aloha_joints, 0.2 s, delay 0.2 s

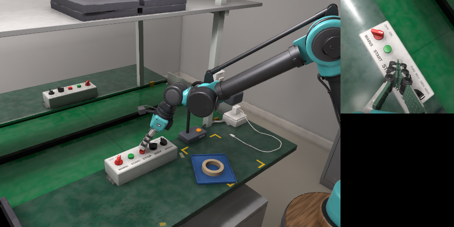R joints -28 30 127 9 64 159, 851 348 120, 32 34 -89, 73 -68 0, 0. Camera 93 844 765, 67 -56 -49, -62 -78 3
[-0.493, 0.517, 2.223, 0.166, 1.112, 2.779, 0.00]

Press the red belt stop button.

[-0.494, 0.540, 2.248, 0.165, 1.112, 2.780, 0.00]
